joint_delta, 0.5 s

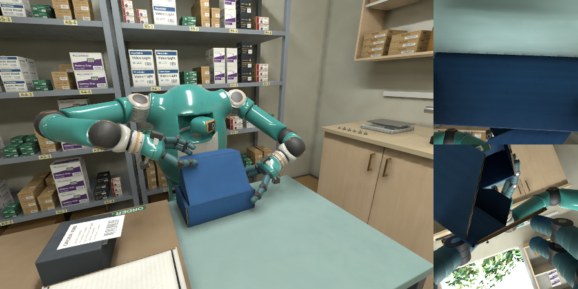R joints 67 75 -53 103 -32 55 37, 446 -112 175, -5 91 -40, -95 8 30, 46, tips 0 -32 146, 12 31 147, -12 31 147. L joints 46 45 -31 96 -75 65 34, 467 55 38, -1 -87 -50, 100 -1 0, 126, tips 0 75 145, 12 -75 146, -12 -77 145. Torso joints 476. Base. Camera 1022 -242 392, -89 33 -30, 36 93 -3

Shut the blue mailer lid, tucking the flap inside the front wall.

R417477552528446481259499t500501500i500498500m500500500 L500500500501498498502493t500487504i500511504m500513505 B500500500
